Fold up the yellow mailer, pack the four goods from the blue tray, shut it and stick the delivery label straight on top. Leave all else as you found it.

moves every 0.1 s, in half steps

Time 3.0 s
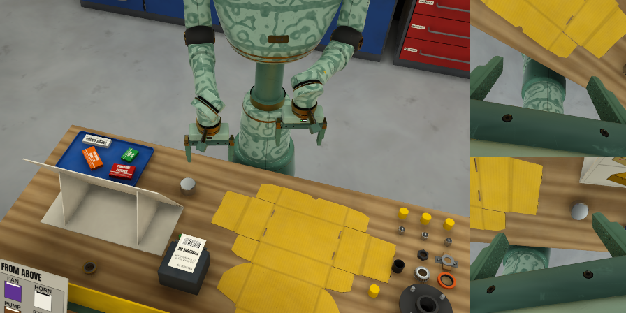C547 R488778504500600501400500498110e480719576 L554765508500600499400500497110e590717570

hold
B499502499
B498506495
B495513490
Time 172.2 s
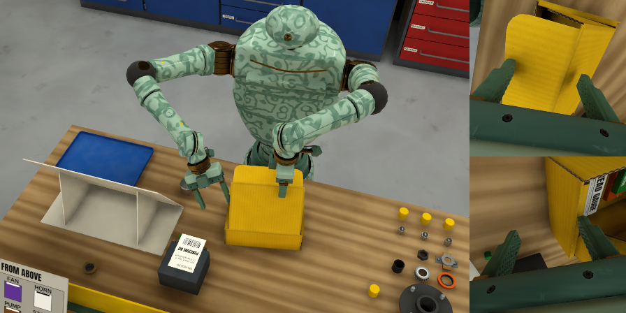C547 R493818492535585460593464504076e433751570 L542785488501599511491511401082e602731521

hold
R502522501
hold
L500502500500500500497
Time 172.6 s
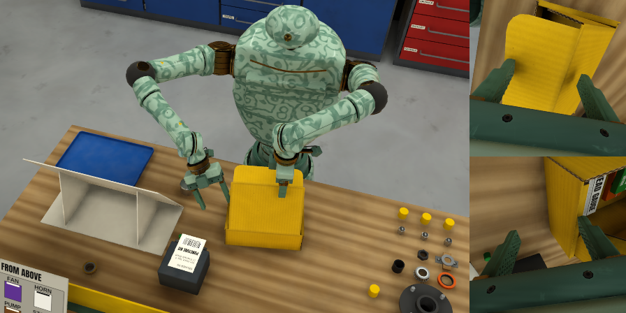C547 R493818492536584460593462505076e432752570 L542785488501599511491511401082e602731521

L502516501
L503534502499498502500
L504542501
L504542498500498500505
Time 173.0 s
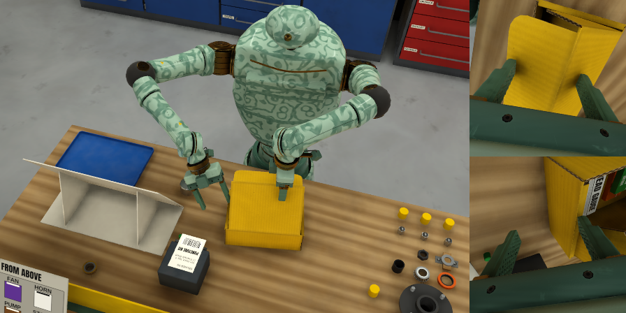C547 R493818492536584460593462505076e432752570 L542792489500599510492510401080e604733519

L500544493
L501544488497500501500
L499542487492502502500
L500542486486500500490
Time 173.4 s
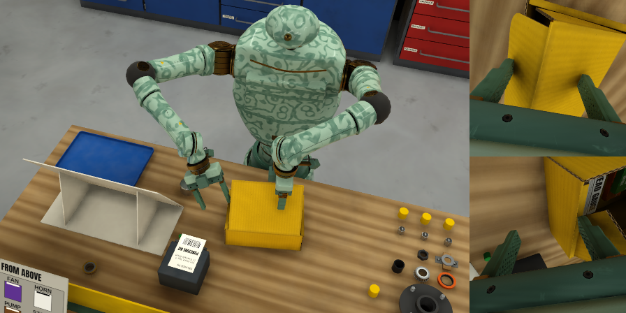C547 R493818492536584460593462505076e432752570 L542800487500600506492506401080e605737517

L501542491476500500500
L503542499469500503500
L503538507473500504500
R499518502 L503534514483500503526
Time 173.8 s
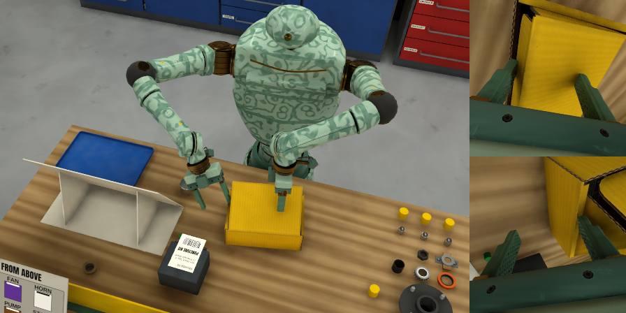C547 R493818492536584460593463505076e432752570 L542807488499599486492486401076e609737517

R492498502 L504526522500500500500
R481472504 L504520527514500497523
R456446504 L503522528516500498500
R439436507 L501528523510500500500
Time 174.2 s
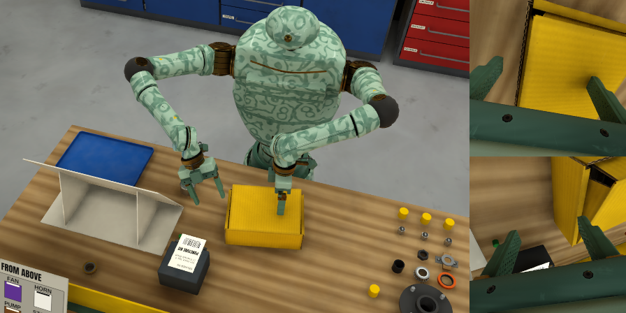C547 R486810492534586462593465504075e431750573 L543812493499600491492491401110e610739516

R441448508 L502528516
R453462505 L500528507
R474480502 L501518503
R493492500
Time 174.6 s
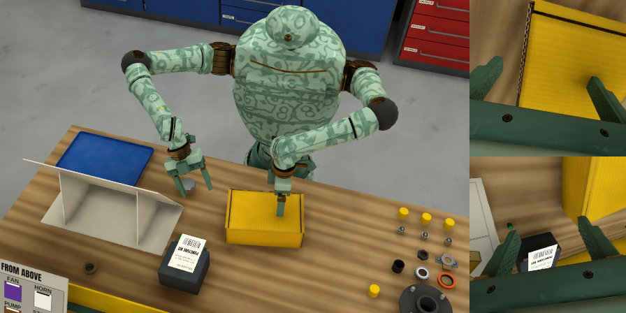C547 R478804493534586462594465505075e428748579 L543815494499600491492491401110e610741515

hold
R500500500
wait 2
R498500499
R498502499
hold
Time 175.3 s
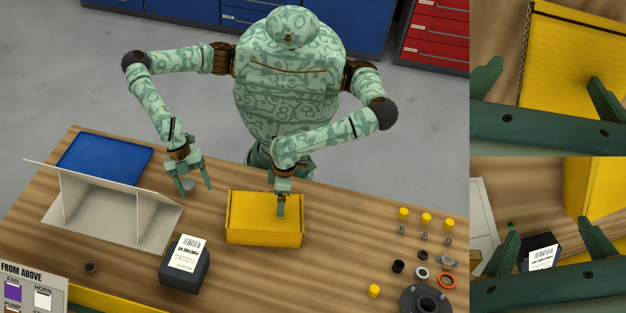C547 R478804493534586462594465504075e428748579 L543815494499600491492491401110e610741515

R500500500
hold
hold
R500496493495490514497e510482492 L501486503
R501494484489480531491 L502462501506500499497
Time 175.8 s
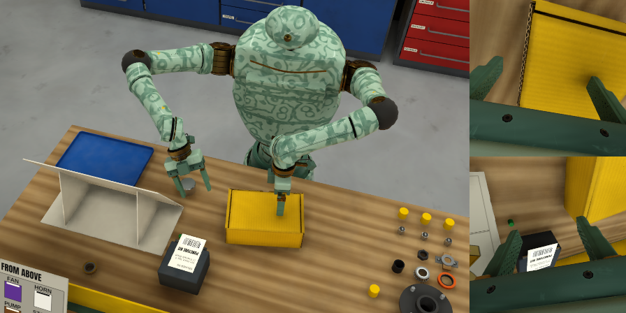C547 R477803492529587461596472510066e429747578 L543813494499600492492492401110e610741516

R501488477484472545500 L508434498503498499500e509462516
R502486472481466553494 L517422500502492501483e520454521
R501484470480462559500 L542426499499482502500
R502488468480464559494 L568442496498472503481
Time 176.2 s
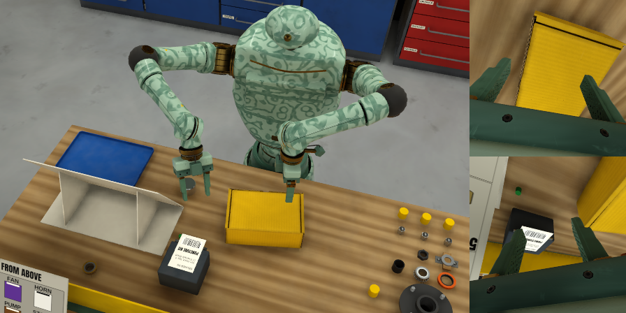C547 R478801486505588453592514536054e436738572 L549798494499600492502492400077e615732519

R504492466480464559500 L584454494497464505500
R504500466480462559494e537480470 L594464494497460505481
R505510467480462559500e527504467 L594470494497460505500
R504520466480462559495e522514467 L592470492498460503485
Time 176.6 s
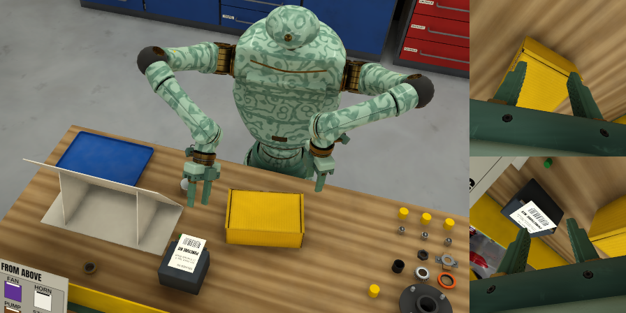C547 R478802478484577439563556554043e444734566 L569791492497599489531490405040e634728525

R506522466478464558500 L587472494498462503500
R508520467479464556497 L581474495498466503491
R508518474484470545500 L567480497499472502500
R505514482488478533500 L547484498499480502500
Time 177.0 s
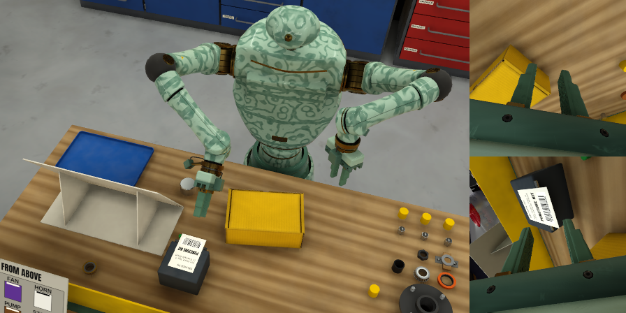C547 R480806471475560424524580555040e450735559 L585786491496599487552491415030e649728532

R501508491493488517500 L524492500500490500500
hold
hold
hold
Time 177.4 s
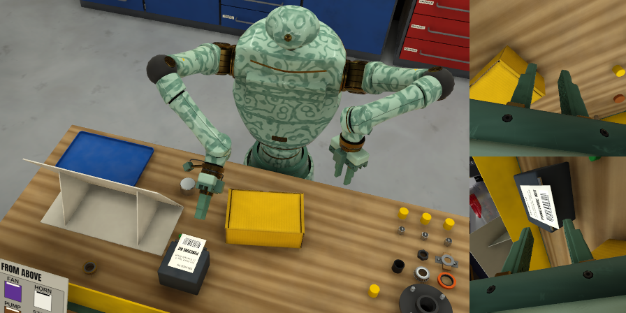C547 R480807471474558422518582555040e452736558 L586785491497599487554491416030e651728533

L500500500
hold
L500500500
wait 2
R493522486499500502494
R486542471499500502490
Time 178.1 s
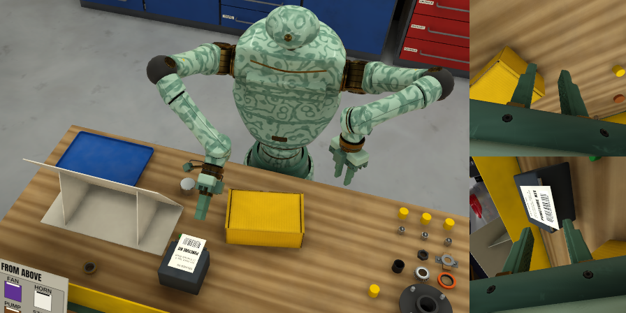C547 R479808469474557422518582554034e452738557 L586785491497599487554491416030e651728533

R483548464
R484538463
R486524464
R490508469500500500490
